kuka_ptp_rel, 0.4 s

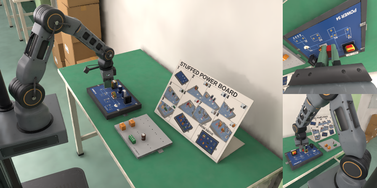R joints -21 23 115 0 41 26, 442 143 899, 1 0 -100, 9 100 0, 12. Torso joints 478. Base. Camera 132 -1048 1703, 32 75 -58, 92 -38 1

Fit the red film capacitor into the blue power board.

PTP_REL {A1 -7.76, A2 5.33, A3 -3.07, A4 -0.40, A5 -2.63, A6 -2.64}
GRIP(0.0)
